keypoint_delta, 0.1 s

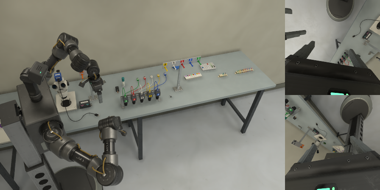R -231 1173 920, -39 80 46, -16 43 -89, 110. L -283 1049 1094, 0 100 0, -46 0 89, 110. Base. Camera 2349, 0 69 72, 100 1 0

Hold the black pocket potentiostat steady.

R501501499501499501501499501 L502500499499501501499501501 B558497441
